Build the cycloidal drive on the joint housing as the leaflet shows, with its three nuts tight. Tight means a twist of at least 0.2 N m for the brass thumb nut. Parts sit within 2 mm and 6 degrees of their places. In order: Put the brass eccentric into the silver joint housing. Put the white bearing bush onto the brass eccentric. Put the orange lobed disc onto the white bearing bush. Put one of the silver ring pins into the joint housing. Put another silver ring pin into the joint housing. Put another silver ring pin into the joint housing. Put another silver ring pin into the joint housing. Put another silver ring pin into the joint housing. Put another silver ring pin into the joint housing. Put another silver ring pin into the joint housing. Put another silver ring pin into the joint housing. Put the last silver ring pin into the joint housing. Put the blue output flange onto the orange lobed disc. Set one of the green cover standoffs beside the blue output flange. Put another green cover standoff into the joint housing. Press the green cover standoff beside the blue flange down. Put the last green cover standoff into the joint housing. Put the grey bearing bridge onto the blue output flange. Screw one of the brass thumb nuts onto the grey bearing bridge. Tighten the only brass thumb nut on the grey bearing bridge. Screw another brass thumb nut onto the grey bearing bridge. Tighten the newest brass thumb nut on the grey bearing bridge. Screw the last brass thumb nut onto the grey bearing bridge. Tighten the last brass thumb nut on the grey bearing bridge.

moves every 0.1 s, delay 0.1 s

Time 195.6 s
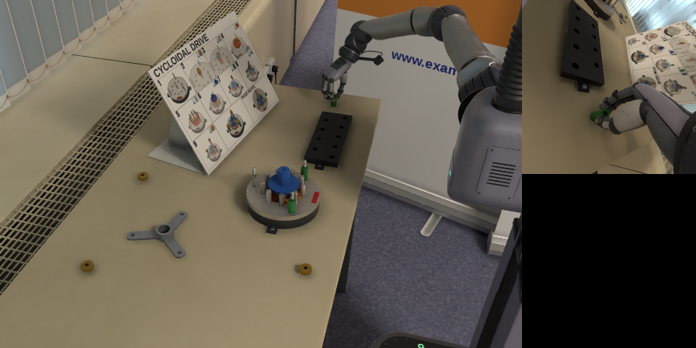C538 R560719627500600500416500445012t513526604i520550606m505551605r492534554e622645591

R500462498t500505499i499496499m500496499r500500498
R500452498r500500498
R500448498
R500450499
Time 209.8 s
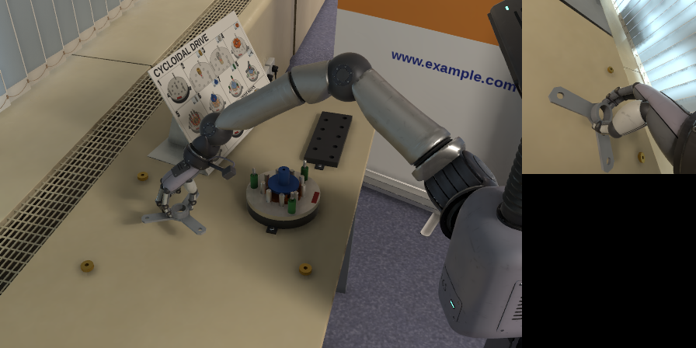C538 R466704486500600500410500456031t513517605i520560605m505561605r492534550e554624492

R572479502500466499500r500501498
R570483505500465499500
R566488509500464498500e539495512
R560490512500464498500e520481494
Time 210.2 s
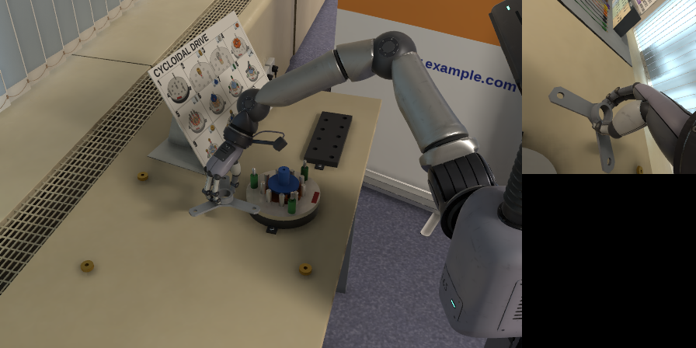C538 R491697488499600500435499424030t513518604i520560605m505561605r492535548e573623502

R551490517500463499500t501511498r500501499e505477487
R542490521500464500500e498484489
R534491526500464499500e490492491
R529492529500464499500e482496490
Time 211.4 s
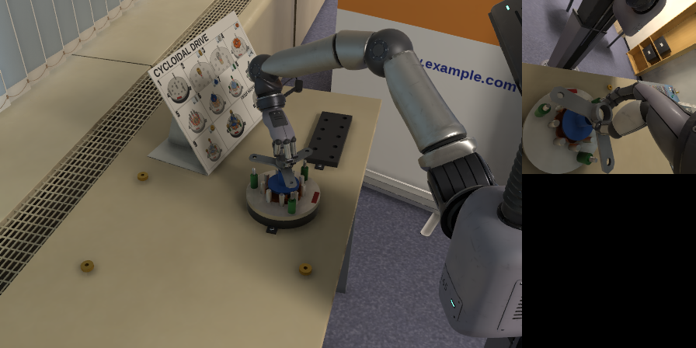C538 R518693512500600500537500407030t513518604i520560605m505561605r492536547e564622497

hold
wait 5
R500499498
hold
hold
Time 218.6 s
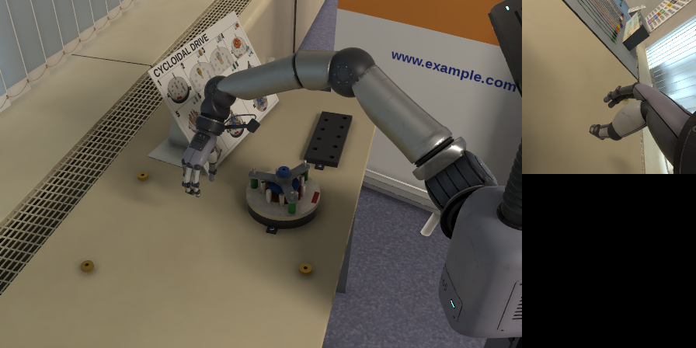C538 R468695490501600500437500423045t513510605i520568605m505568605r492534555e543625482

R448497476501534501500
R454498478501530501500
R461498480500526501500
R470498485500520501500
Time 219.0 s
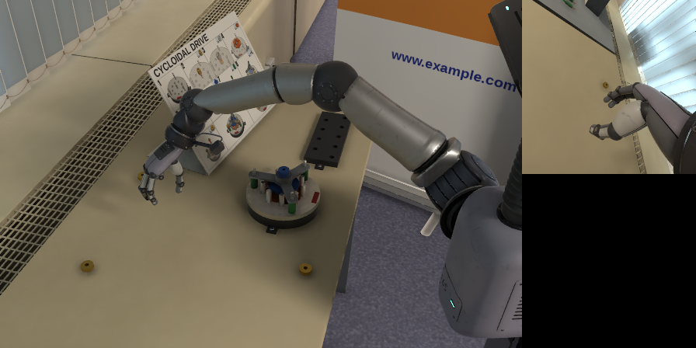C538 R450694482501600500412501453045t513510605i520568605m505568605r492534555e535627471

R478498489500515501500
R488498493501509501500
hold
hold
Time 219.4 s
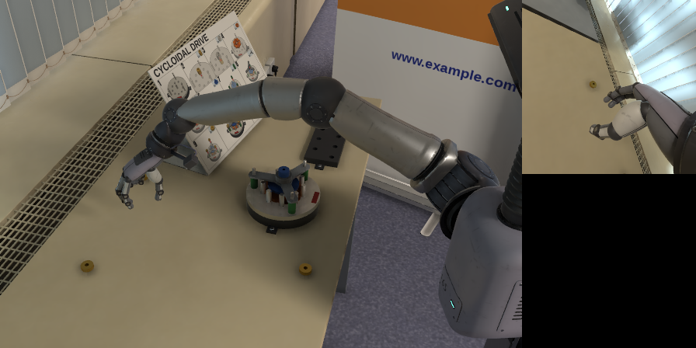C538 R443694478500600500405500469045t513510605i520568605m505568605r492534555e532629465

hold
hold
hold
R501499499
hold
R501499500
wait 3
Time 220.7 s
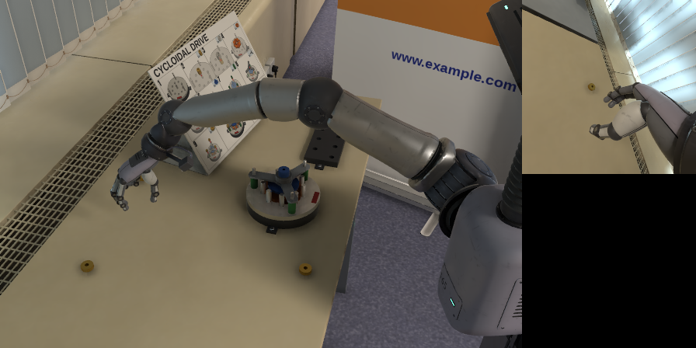C538 R439693475500600501406500465045t513510605i520568605m505568605r492534555e528629468

B508449554
B508444560
B508443562
B508445560
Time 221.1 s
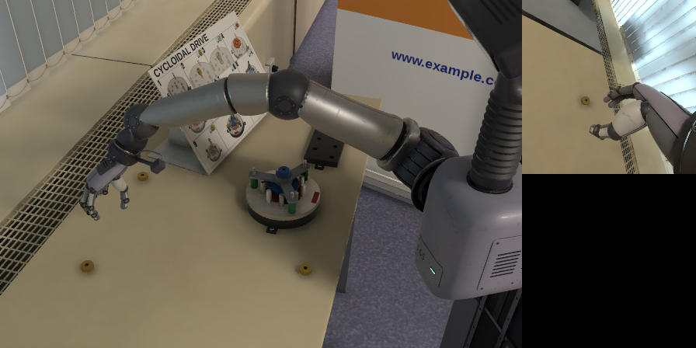C538 R423694468500600500414500449045t513510605i520568605m505568605r492534555e513629475

B507452552
B505463541
B503476527
R504497497 B502490511
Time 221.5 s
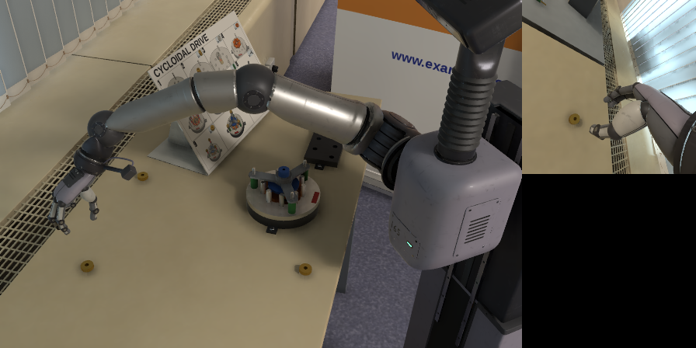C538 R412694460500600500421500439045t513510605i520568605m505568605r492534555e501629478

hold
hold
hold
hold
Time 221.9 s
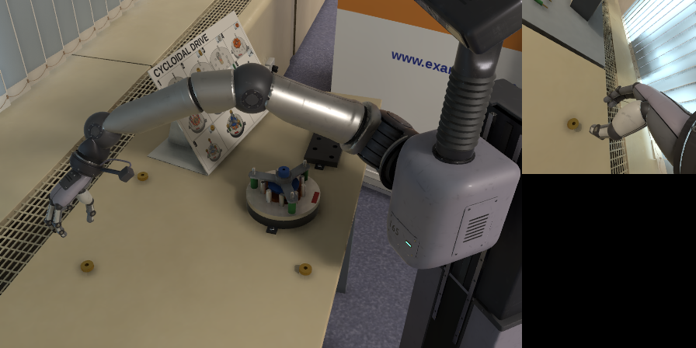C538 R413694459500600500421500438045t513510605i520568605m505568605r492534555e501629478

hold
hold
hold
R502507499
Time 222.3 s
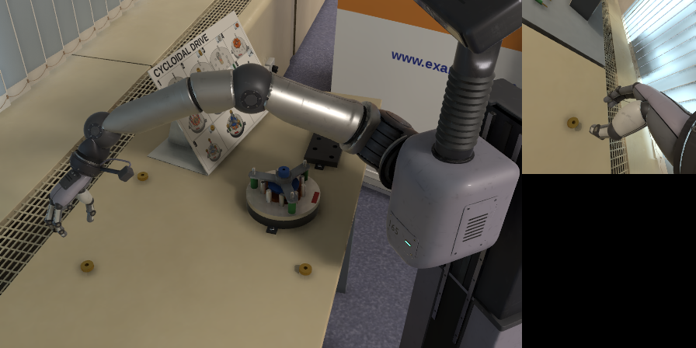C538 R413694460500600500421500439045t513510605i520568605m505568605r492534555e501629479

R501517500
R501529500
R501536500
R501539500
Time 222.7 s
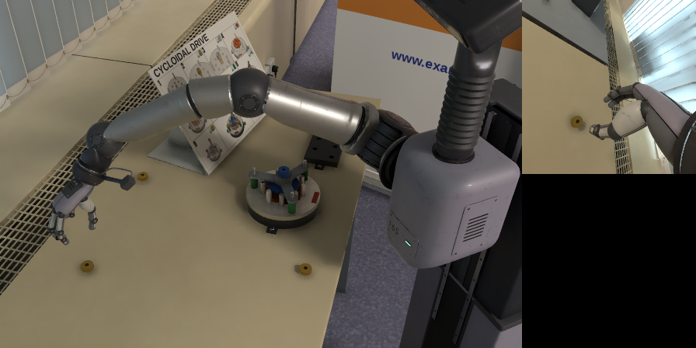C538 R413703460500600500421500439045t513510605i520568605m505568605r492534555e499633479

R501537500
R501530500
R502523500
R502513500
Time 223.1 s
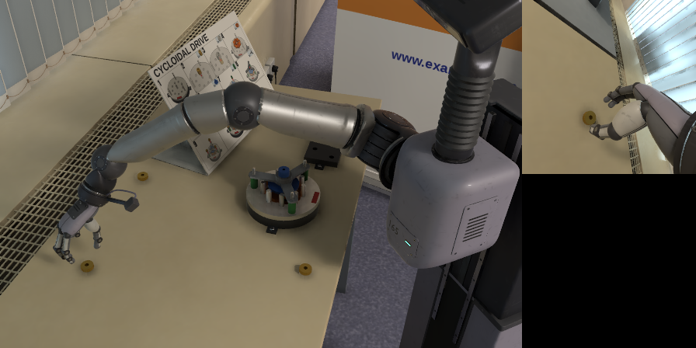C538 R413715460500600500421500439045t513510605i520568605m505568605r492534555e497640480

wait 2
R501499499
hold
R501500499
R501505499
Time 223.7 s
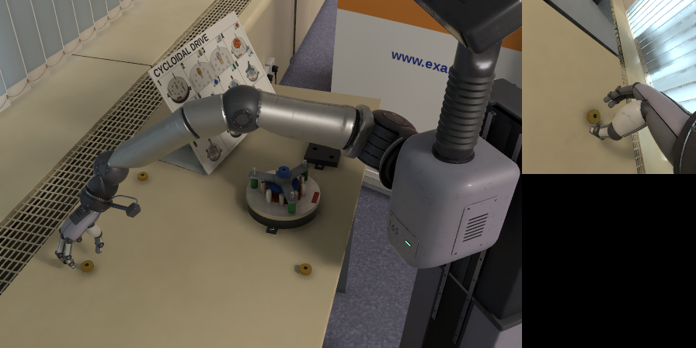C538 R413717460500600500421500439045t513510605i520568605m505568605r492534555e497641480

R500512499t500504500i500496500m500496500
R500516500t500505500i500495500m500495500
R500516500i500495500m500495500
R501511500500500500500t500502500i500499500m500499500
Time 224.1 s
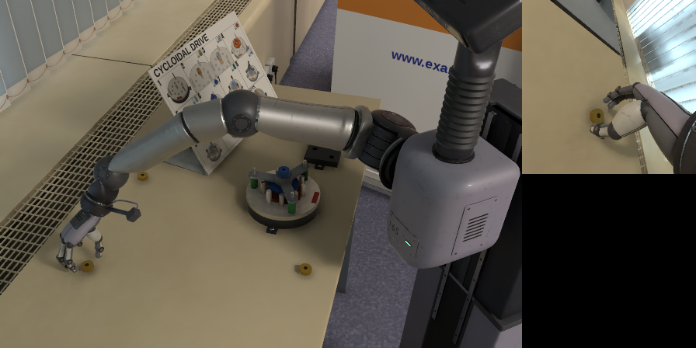C538 R412721460500600500421500438038t513514605i520564606m505564605r492534555e496645480

Rt500506499i499497499m500497499r500500499
Rt500504500i500494500m500495500r500500501
Rt500504500i500495500
Rt499503500i500496500m500496500r500500501
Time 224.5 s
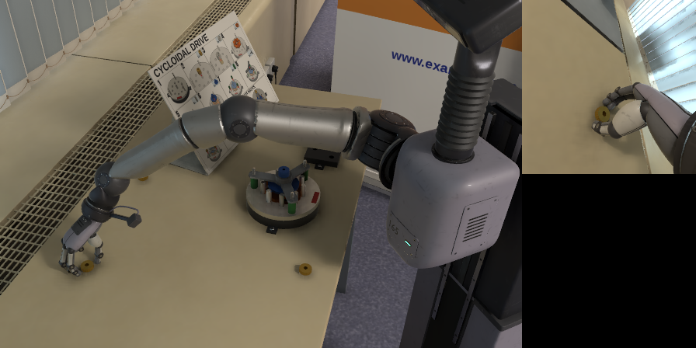C538 R412723460500600500421500438029t513518604i520560605m505560605r492534555e496646480

Rt499504500i500495500m500495500
Ri500495500m500495500
Rt500504500i500495500
Rt500502500i500499500m500499500
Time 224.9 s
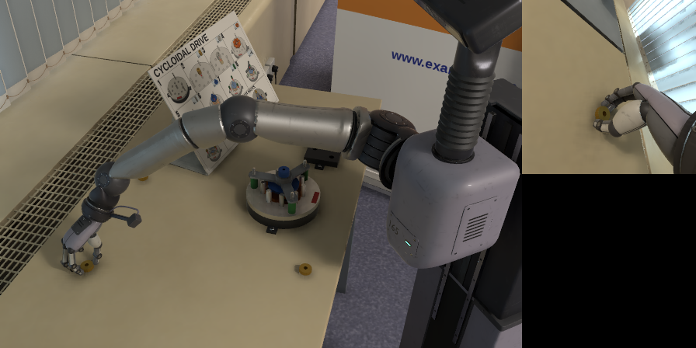C538 R412723460500600500421500438023t512520605i520555606m505555605r492534556e496646480

Rt501507499i499498499m500498499r500500498
Rt501511497i499497498m500497498
Rr500500497
Rt501511497i500494499m500494498
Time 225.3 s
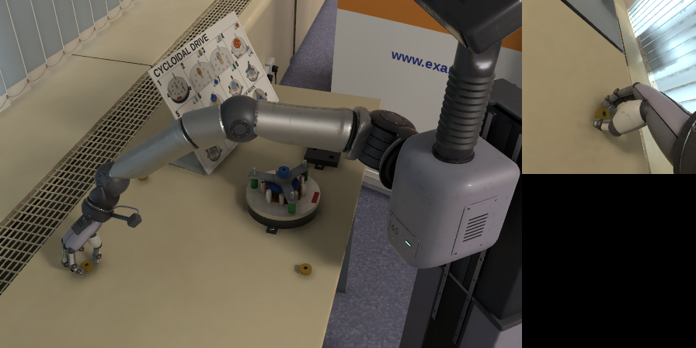C538 R412723460500600500421500438021t513522604i520556605m505556605r492534554e496646480

Rr500500498
Ri499493499r500500498
Rr500500498
R503492499500499500500
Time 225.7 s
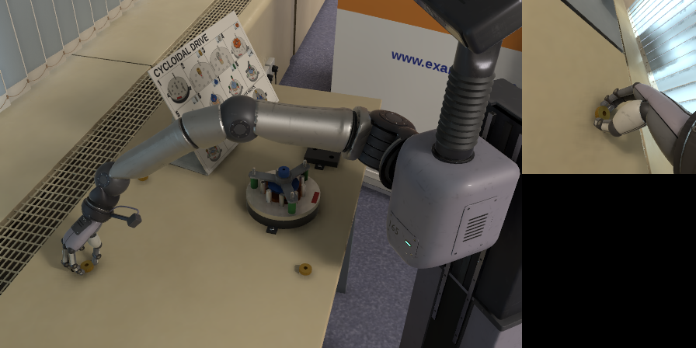C538 R412723460500600500421500438020t513522604i520555606m506555605r492534551e496646480

R505484498500497500500r500500498
R513478494500493500500
R523478490500487500500
R535479485500480500500r500501498
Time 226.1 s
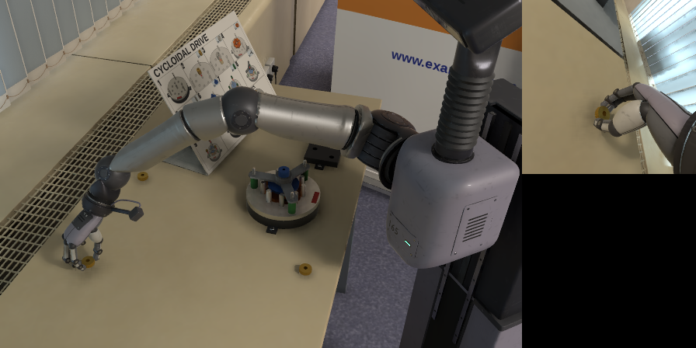C538 R416718458500600500426500432021t513522604i520555605m506555605r492534549e497639482

R543481481500475500500
R550481478500471500500
R554481476500469500500e515470512
R557480475500467499500r500501499
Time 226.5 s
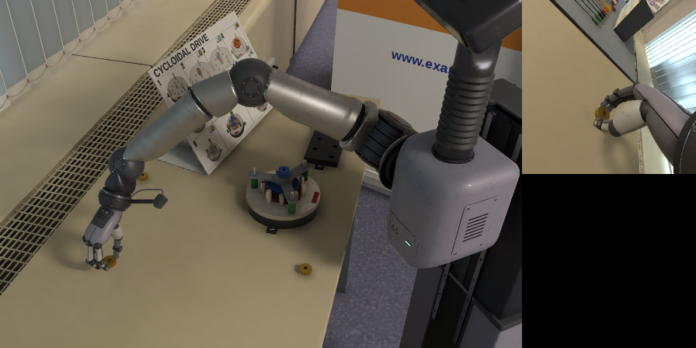C538 R432711451499600500452500412020t513522604i520555605m506555605r492535548e502627488

R558480475500466499500
R558480475500466499500
R557480475500467499500
R557481475500467499500
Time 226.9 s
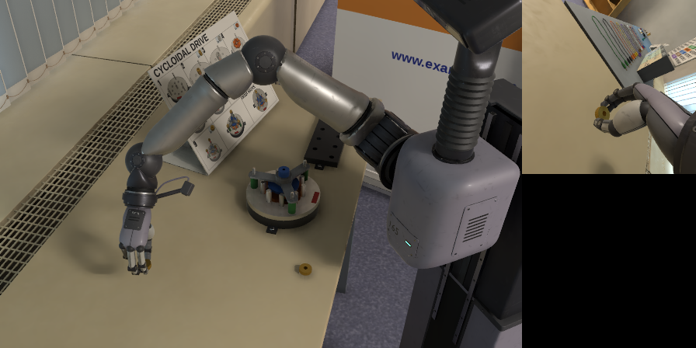C538 R453704442500600500492500400020t513522604i520555605m506555605r492536547e508619490

R557481475500467500500
R554482476500468500500
R551483478501470499500
R545485480501473499500e509487490
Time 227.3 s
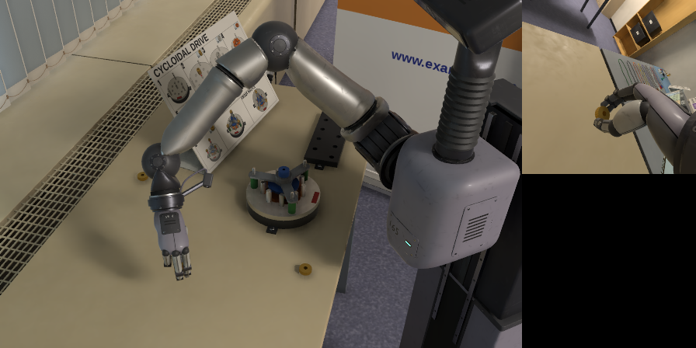C538 R472698434499600500531500405020t513522604i520555605m506555605r492536547e512612490

R538487483501477499500e508489490
R530489486500482499500e506492493
R523492490500487499500e504494495
R513495494500493500500
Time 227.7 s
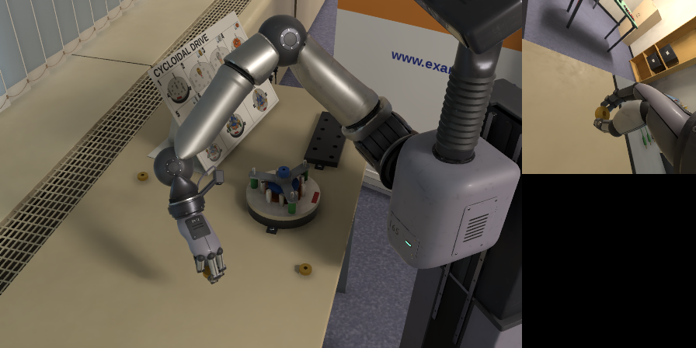C538 R483694429500600500553500415020t513522604i520555605m506555605r492536547e515609487

R507498497500497500500
R502499499
hold
hold
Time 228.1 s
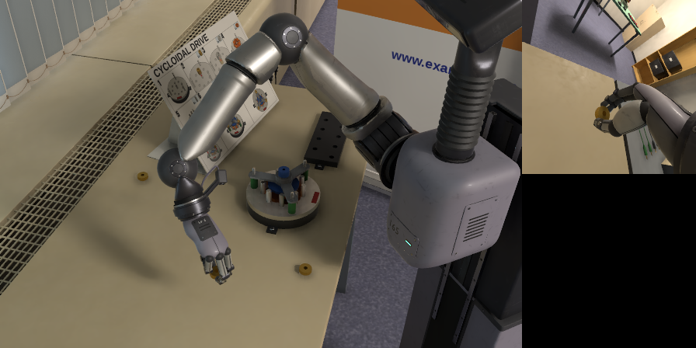C538 R485694428500600500555500417020t513522604i520555605m506555605r492536547e515609486

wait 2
R501499498
hold
Rt500510498
R501500499
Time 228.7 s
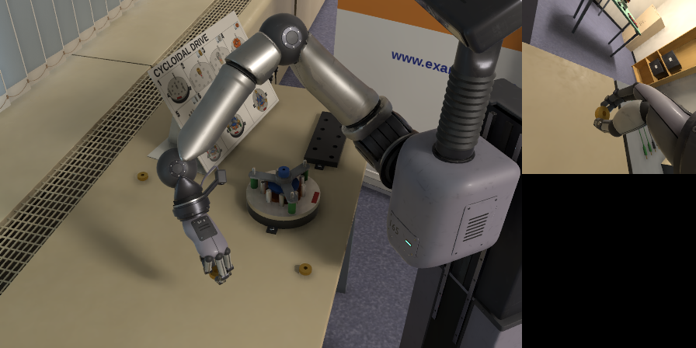C538 R485693428500600500555500416020t513522604i520555605m506555605r492536547e515609486

hold
hold
hold
B500499494
B499498483
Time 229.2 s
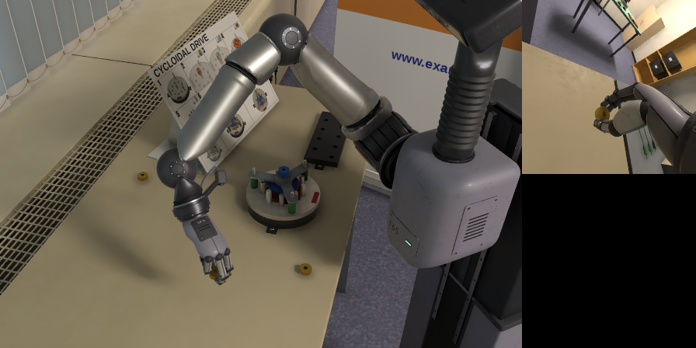C538 R485694428500600500555500416021t512521604i520554605m506555605r492536547e515609487

B498497470
B498495458
B498493448
B497492440
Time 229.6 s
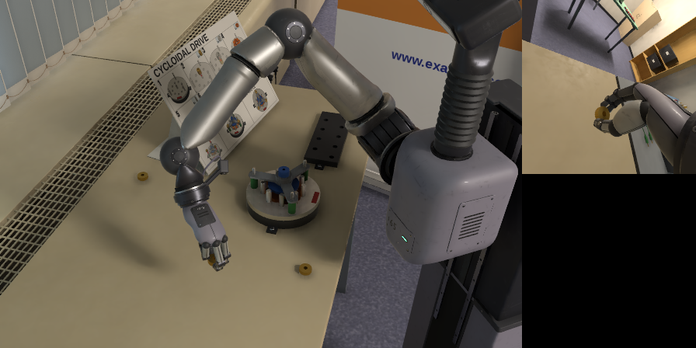C538 R483694441500600500546500411021t512521604i520554605m506555605r492536547e520609499

B496492433
B496491428
B496491425
B496491424
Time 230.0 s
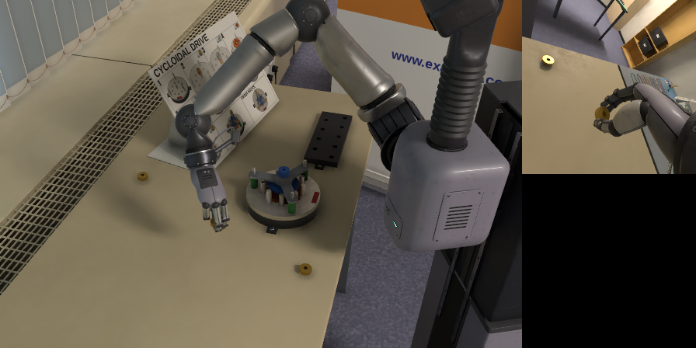C538 R484694469500600500527500404021t512521604i520554605m506555605r492536547e532609518

B496491425
B496491428
B496492433
B497493441
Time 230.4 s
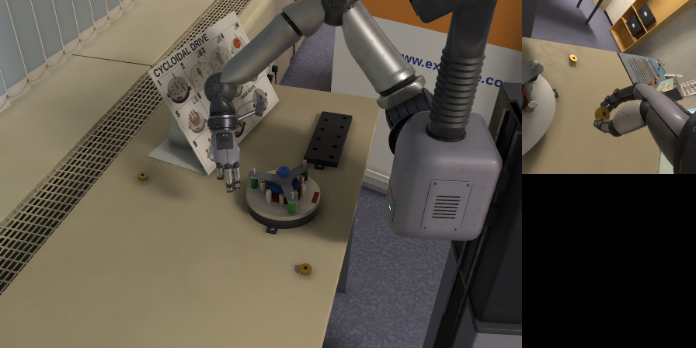C538 R491694499500600500504500400021t512521604i520554605m506555605r492536547e549609535

B498494450
B498495460
B498496471
B499498483
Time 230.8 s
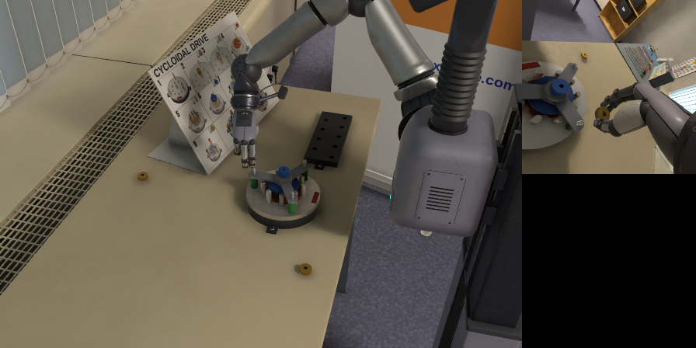C538 R499694516500600500490500400021t512521604i520554605m506555605r492536547e560609542

hold
hold
hold
hold
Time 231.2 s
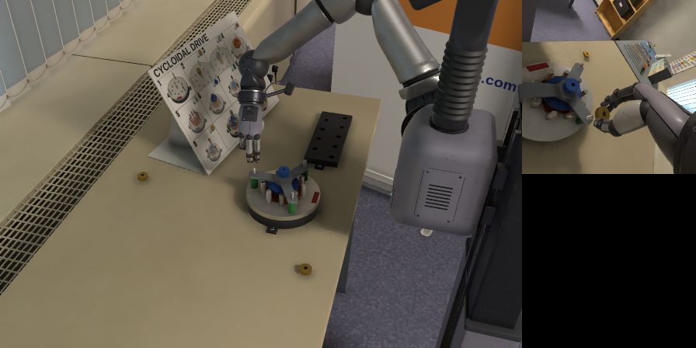C538 R501694518500600500488500401021t512521604i520554605m506555605r492536547e561609543

hold
R501506498
R500513498
R500512498
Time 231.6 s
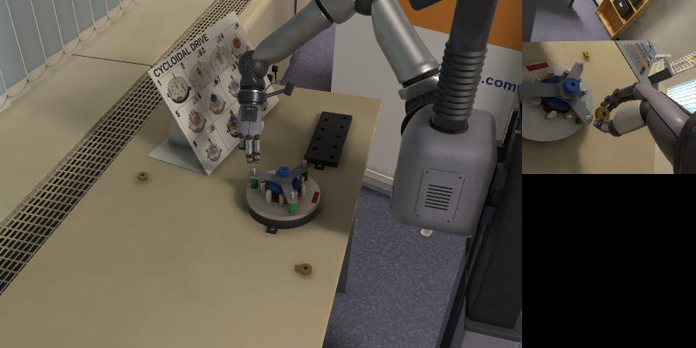C538 R501695518500600500488500401021t512521604i520554605m506555605r492536547e561610543

R500506499
hold
hold
hold
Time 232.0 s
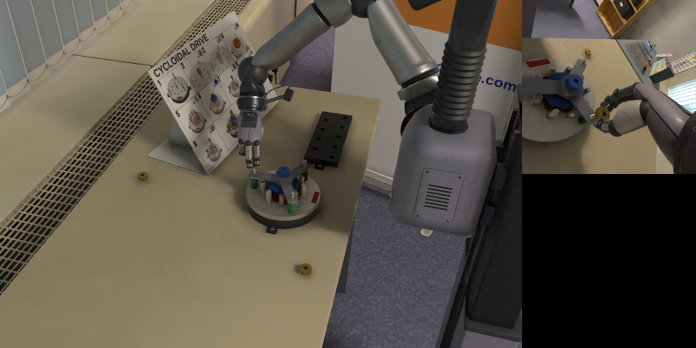C538 R501697518500600500488500401021t512521604i520554605m506555605r492536547e560610544

R500501499
R500502498
R500504498
R500505498
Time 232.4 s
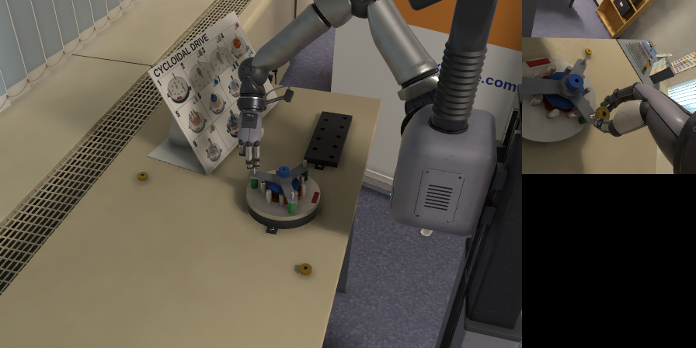C538 R501698517500600500488500401021t512521604i520554605m506555605r492536547e559611544

R501506499
R500506499
R500504499
hold
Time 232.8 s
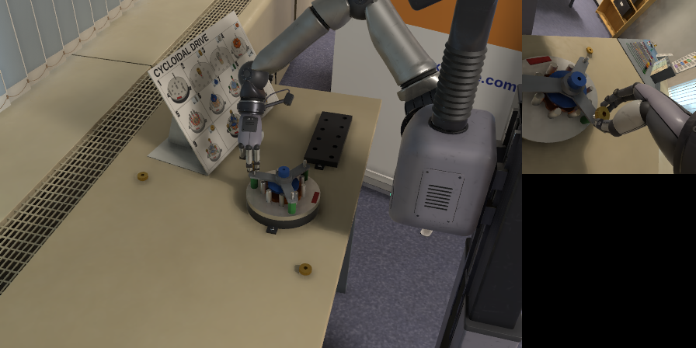C538 R501701517500600500488500401021t512521604i520554605m506555605r492536547e559612544

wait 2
R501502499t501519494i499491497m499491497r500500501
R501505499t503529489i498486495m499486494
R501507499t503533486i498484494m499484493
R500506499500504501500i497484494
